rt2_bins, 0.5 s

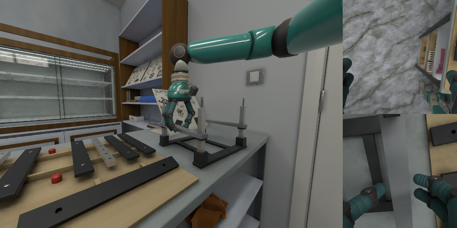R 436 -384 103, 0 -1 -100, 24 97 -1, 38, tips 0 -28 146, 12 27 146, -12 27 147. L 510 464 354, 26 0 -97, -1 -100 0, 126, tips 0 75 145, 12 -74 147, -12 -74 147. Base. Head -46 6. Camera 169 -66 186, 69 -71 -10, -72 -70 0

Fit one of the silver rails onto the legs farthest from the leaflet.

0 134 137 153 128 128 130 201 128 135 126 128 123 127 128 122 127 128 128 128 128 128 128 0 128 128 128 128 128 128 128 128 128 128 128 128 128 128
